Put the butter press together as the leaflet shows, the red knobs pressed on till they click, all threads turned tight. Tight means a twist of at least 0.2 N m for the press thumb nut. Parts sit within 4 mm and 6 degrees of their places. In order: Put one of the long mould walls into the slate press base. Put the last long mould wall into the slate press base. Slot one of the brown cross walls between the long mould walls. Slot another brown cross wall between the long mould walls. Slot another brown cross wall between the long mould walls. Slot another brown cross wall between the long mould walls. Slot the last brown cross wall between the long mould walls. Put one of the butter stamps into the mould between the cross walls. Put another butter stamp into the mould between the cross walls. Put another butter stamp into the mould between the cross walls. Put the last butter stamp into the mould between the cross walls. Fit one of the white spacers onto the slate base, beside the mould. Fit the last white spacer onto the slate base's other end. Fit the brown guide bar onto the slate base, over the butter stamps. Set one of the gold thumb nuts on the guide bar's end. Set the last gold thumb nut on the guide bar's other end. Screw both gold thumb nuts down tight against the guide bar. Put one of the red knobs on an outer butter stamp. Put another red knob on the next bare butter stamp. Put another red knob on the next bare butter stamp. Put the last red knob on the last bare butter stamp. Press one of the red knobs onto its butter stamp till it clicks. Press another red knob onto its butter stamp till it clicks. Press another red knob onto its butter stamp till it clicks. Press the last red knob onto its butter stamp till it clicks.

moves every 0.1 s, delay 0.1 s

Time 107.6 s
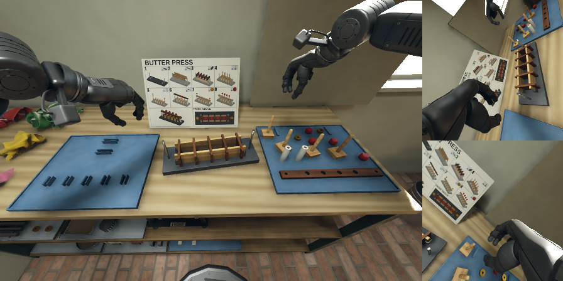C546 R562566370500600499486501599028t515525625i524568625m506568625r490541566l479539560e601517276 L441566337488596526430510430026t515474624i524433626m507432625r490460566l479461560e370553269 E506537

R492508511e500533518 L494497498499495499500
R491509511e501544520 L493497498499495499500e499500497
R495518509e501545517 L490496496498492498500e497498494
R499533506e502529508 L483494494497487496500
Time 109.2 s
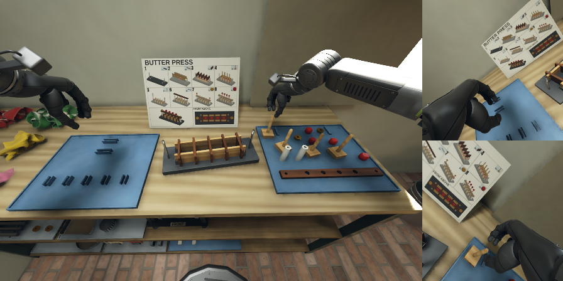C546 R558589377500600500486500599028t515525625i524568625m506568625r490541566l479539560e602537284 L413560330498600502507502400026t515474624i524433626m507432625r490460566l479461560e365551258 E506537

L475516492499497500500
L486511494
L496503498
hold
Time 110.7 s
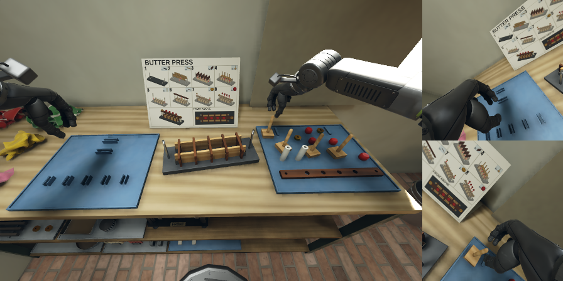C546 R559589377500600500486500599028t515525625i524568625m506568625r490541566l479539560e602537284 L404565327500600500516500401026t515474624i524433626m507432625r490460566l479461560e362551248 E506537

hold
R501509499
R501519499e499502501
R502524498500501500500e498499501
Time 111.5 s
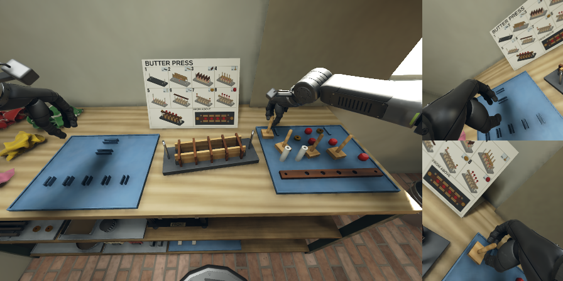C545 R559600376500600500487500599020t515529625i524564625m506563625r490541566l479539560e602537285 L404565327500600500516500401026t515474624i524433626m507432625r490460566l479461560e362551248 E506537

Rt500504500i500495500m500495500
Rt500505500i500495500m500495500
Rt500505500i500494500m500495500
Rt500505500i500494500m500495500
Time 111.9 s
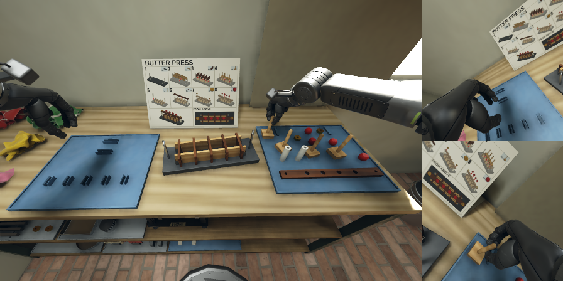C545 R559599376500600500487500599008t515535625i524558626m506558626r490541566l479539560e602537285 L404565327500600500516500401026t515474624i524433626m507432625r490460566l479461560e362551248 E506537

Rt500505500i500494500m500495500
Rt500494499i500507499m500507499
Rt500487499i500513498m500516499
Rt500485498i500517498m500517499
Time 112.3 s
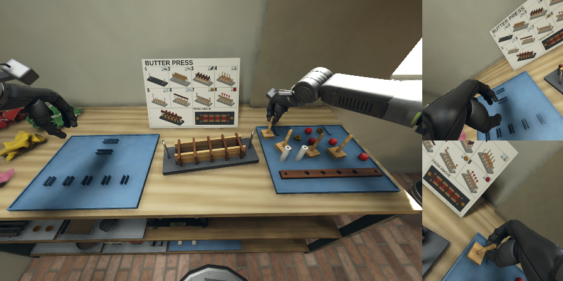C545 R559599376500600500487500599016t515531624i524562625m506562625r490541566l479539560e602537285 L404565327500600500516500401026t515474624i524433626m507432625r490460566l479461560e362551248 E506537

Rt500492500i499509500m500509500
Rt500499501i499502501m500501501
Rt500502501
R501491499i500498500
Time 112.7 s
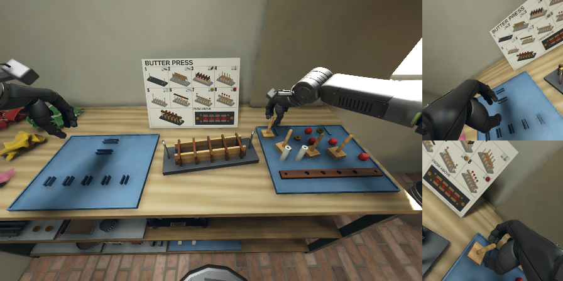C545 R559599376500600500487500599032t515524625i524570625m506570626r490541566l479539560e602537285 L404565327500600500516500401026t515474624i524433626m507432625r490460566l479461560e362551248 E506537

R501478499
R503466496
R506460489
R507467487
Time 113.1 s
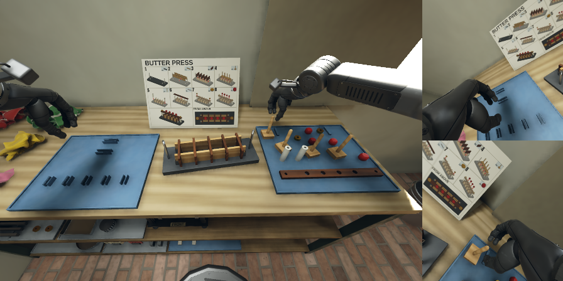C545 R560588375500600501487500599030t515524625i524569625m506569626r490541566l479539560e603532282 L404565327500600500516500401026t515474624i524433626m507432625r490460566l479461560e362551248 E506537

R505482492
R501496497
hold
hold
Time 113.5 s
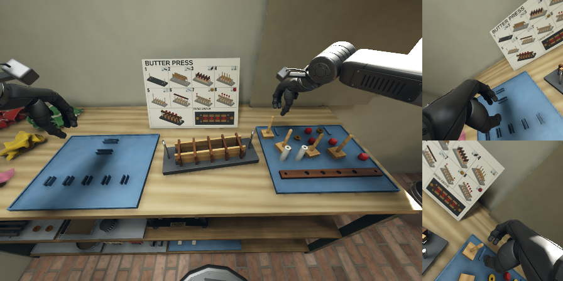C545 R561584373500600500487500599030t515524625i524569625m506569626r490541566l479539560e604530280 L404565327500600500516500401026t515474624i524433626m507432625r490460566l479461560e362551248 E506537

hold
R503497498
R507494498501500499500
R513490496501501498500
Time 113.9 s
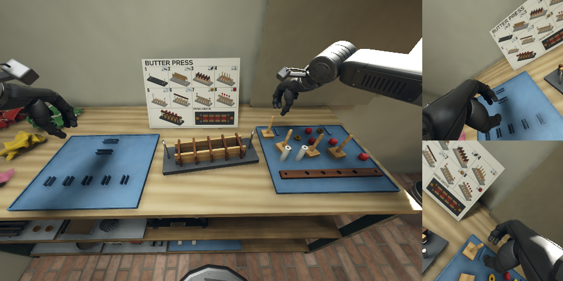C545 R562583373501600501487499599030t515524625i524569625m506569626r490541566l479539560e605529280 L404565327500600500516500401026t515474624i524433626m507432625r490460566l479461560e362551248 E506537

R519486494502502496500
R525481491502503496500
R531477488503504495500e511482480
R537474485503505494500e512481477
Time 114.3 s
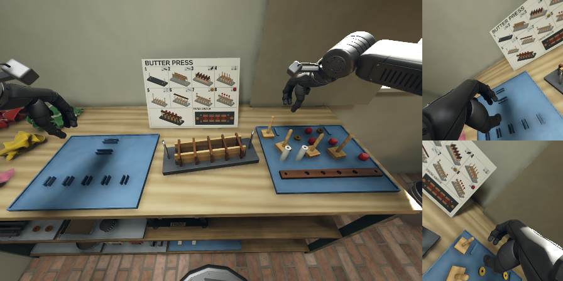C545 R572576370506600504491497600030t515524625i524569625m506569626r490541566l479539560e608525274 L404565327500600500516500401026t515474624i524433626m507432625r490460566l479461560e362551248 E506537

R541471482503506494500e513480473
R544470478503507494500e515482469
R546470474503508494500e516483465
R547471469503508495500e517485461
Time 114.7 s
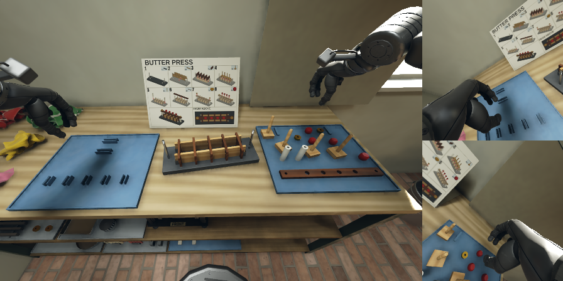C545 R589564361515599507500492600030t515524625i524569625m506569626r490541566l479539560e615517261 L404565327500600500516500401026t515474624i524433626m507432625r490460566l479461560e362551248 E506537

R547473465503508496500e517489459
R544476462503508497500e517493456
R542480459503509498500e517498455
R536486458503508500500e516502456
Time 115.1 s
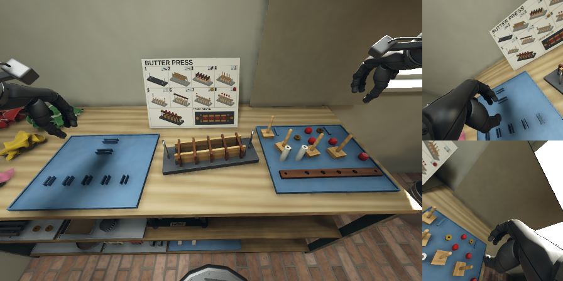C545 R608555347521597510512487598030t515524625i524569625m506569626r490541566l479539560e622515243 L404565327500600500516500401026t515474624i524433626m507432625r490460566l479461560e362551249 E506537

R531491459502507501500e515507457
R525496460502506502500e514512460
R519500463502505503500e513517463
R512504467502503504500e511520468
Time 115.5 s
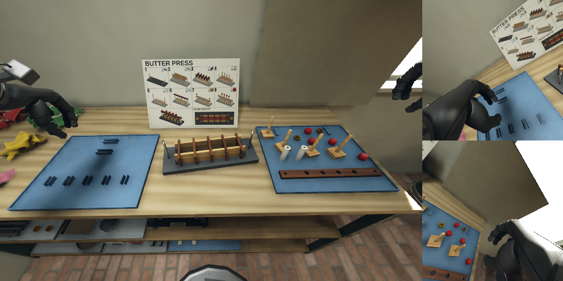C545 R618553331519597513521484596030t515524625i524569625m506569626r490541566l479539560e628520227 L404565327500600500516500401026t515474624i524433626m507432625r490460566l479461560e362551249 E506537

R505507470501502505500e510523472
R499509475501500505500e509525478
R494509480502499505500e508526482
R490509484502498505500e507526487
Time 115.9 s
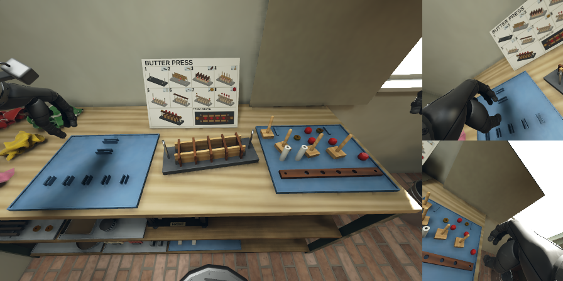C545 R618557320512598516522482596030t515524625i524569625m506569626r490541566l479539560e632530216 L404565327500600500516500401026t515474624i524433626m507432625r490460566l479461560e362551249 E506537

R486509487501497505500e505522492
R484508490501497504500e504520496
R484506493502496504500e503518497
R484505495502496503500e503518499
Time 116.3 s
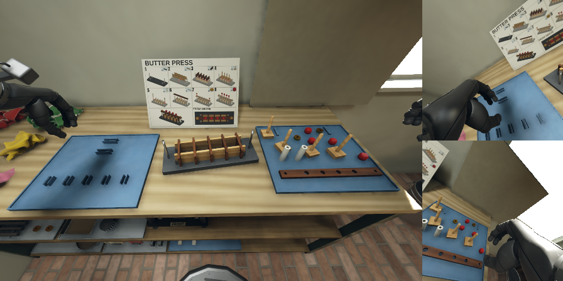C545 R613560317506598518520481596030t515524625i524569625m506569626r490541566l479539560e634538214 L404565327500600500516500401026t515474624i524433626m507432625r490460566l479461560e362551249 E506537

R486504496501496502500e502514502
R488503497501497502500e502513501
R491501498e501508501
R494501499500499501500e501505501
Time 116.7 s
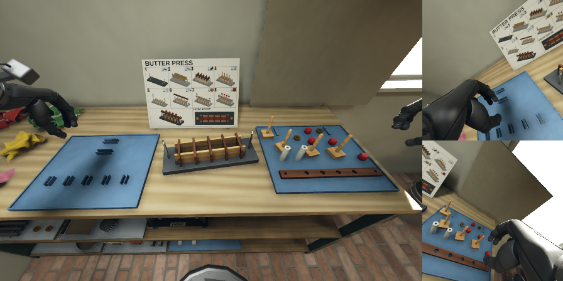C545 R607561315501598521516479597030t515524625i524569625m506569626r490541566l479539560e635545214 L404565327500600500516500401026t515474624i524433626m507432625r490460566l479461560e362551249 E506537

R497500499500499500500e500501500
Re500500499
hold
hold
